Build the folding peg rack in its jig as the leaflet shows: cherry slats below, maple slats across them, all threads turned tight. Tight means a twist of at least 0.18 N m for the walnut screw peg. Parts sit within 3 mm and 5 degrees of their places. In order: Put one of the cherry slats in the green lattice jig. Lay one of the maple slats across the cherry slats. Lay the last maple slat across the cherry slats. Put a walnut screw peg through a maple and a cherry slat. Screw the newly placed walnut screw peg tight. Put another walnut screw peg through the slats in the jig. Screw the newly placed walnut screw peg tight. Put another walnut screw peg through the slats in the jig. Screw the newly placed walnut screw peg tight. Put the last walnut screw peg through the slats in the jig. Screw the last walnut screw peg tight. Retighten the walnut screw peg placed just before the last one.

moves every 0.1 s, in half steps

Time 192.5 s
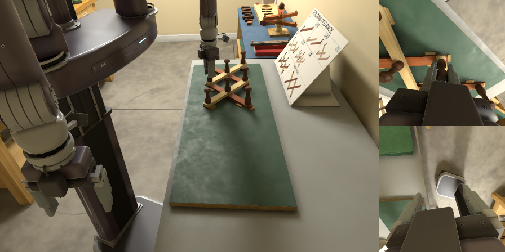C538 R442606326500600501400500495094e435481341 L512641517499600499461500592026e505514513

hold
L496498505
hold
L498498501
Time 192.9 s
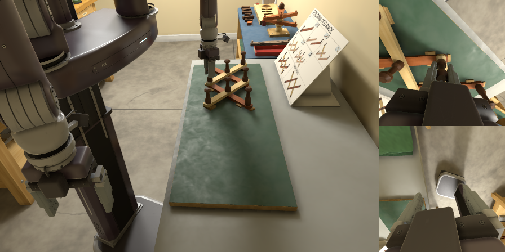C538 R442606326500600501400500495094e435481341 L513641517499600500461500592026e505514513

hold
hold
hold
hold
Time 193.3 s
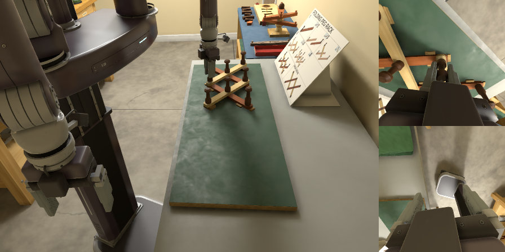C538 R442606326500600501400500495094e435481341 L513641517499600500461500592026e506514513

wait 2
L498500501
L500500500
L500502500
hold
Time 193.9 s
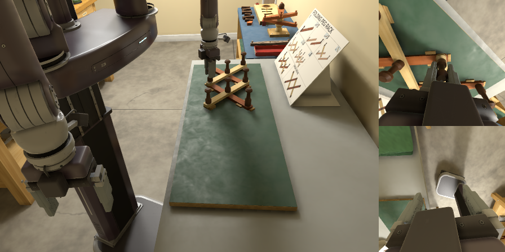C538 R442606326500600501400500495094e435481341 L513641517499600500461499592026e506514512

L498502499498532499500
L498502501498576499500
L498502501498602499500
L498502501498608499500
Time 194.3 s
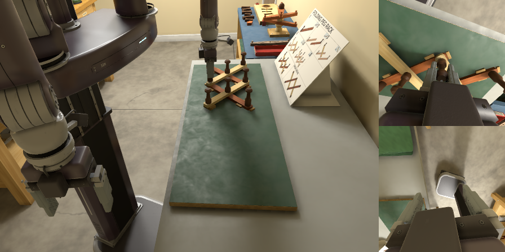C538 R442606326500600501400500495094e435481341 L513641517499600500497500600026e506514512

L498500501498608499500
L498500501498608499500
L498500501499608502500
L498500501499610502500
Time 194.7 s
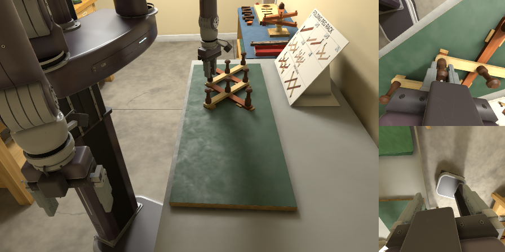C538 R442606326500600501400500495094e435481341 L513641517500600500571500570026e505514512

L498502501499608502500
L498502501500608500500
L498500501499608502500
L497500503499608502500
